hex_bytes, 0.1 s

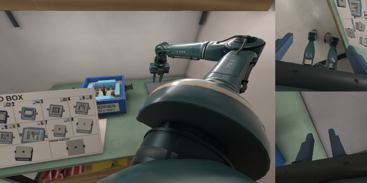R 129 357 581, 0 99 14, 100 -1 4, 31. L -430 119 52, 0 100 0, 51 0 86, 110. Base. Head -59 38. Camera 1309, 0 61 79, 100 0 0

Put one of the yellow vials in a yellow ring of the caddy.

7E89357F97E8827821B71800800800800800800000800800800800800
